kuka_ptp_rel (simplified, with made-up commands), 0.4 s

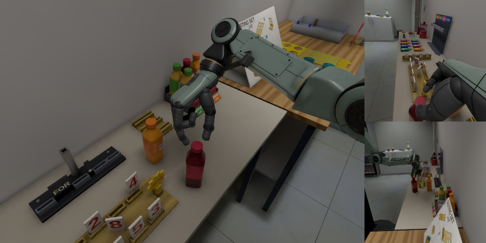R joints 6 24 70 45 -105 -56, 551 106 193, -44 17 -88, 37 93 0, 19, tips 19 29 149, 20 83 150, 8 52 89, -14 48 80. Torso joints 837. Base. Camera 275 388 606, 56 -48 -68, -64 -77 2

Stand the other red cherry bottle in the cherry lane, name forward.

PTP_REL {A1 -0.19, A2 0.54, A3 -3.71, A4 -0.23, A5 1.17, A6 -3.04}
GRIP(23.3)
SET_thumb({thumb_x 0.0, thumb_y -3.3, thumb_z 0.0})
SET_index({index_x 0.2, index_y 3.3, index_z 0.0})
